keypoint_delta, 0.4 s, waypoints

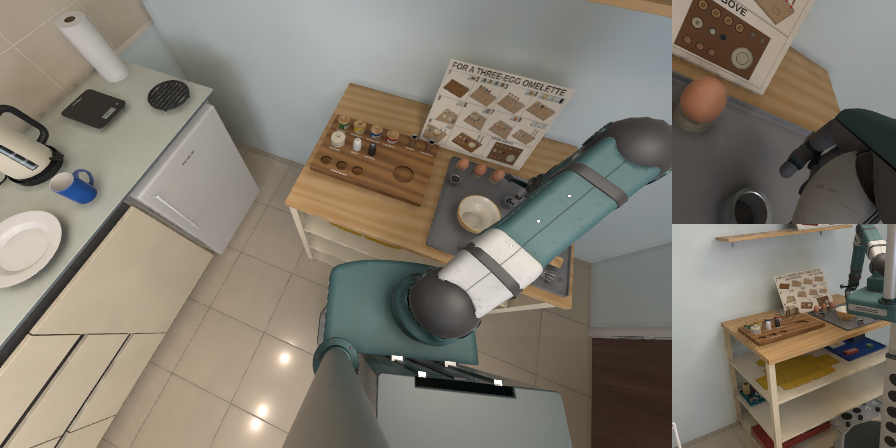R 657 803 444, 0 100 0, 78 0 62, 38, tips 16 10 124, 15 83 126, 6 44 74. Base. Camera 1727, 0 92 39, 100 0 0

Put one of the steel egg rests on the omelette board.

R499532500505501504498501498t500500500i500500500m500500500 B500500500
